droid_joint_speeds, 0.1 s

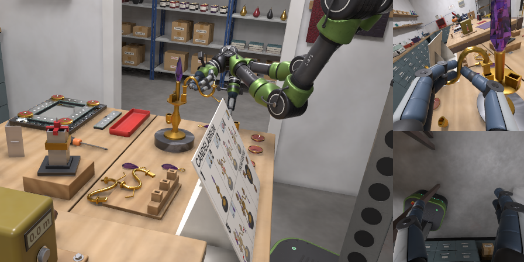R joints 6 31 55 34 -105 60, 618 -220 -17, 3 0 -100, 44 -90 1, 126, tips 0 -75 146, 12 74 147, -12 74 147. L joints -23 18 91 -68 -102 151, 510 252 234, -36 92 -17, 87 26 -43, 5, tips 0 12 145, 12 -10 146, -12 -9 146. Torso joints 634. Base. Camera -153 1310 602, 49 -78 -39, -83 -56 9

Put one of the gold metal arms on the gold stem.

[0.00, 0.00, 0.00, 0.00, 0.00, 0.00, 0.00, 0.000, 0.000, 0.000, 0.000, 0.000, 0.000, 0.000, 0.000, 0.000, 0.02, 0.01, 0.02, 0.06, -0.05, 0.09, 1.00, 0.000, 0.000, 0.000, 0.000, 0.000, 0.000, 0.000, 0.000, 0.000, 0.000, 0.000, 0.000, 0.00]
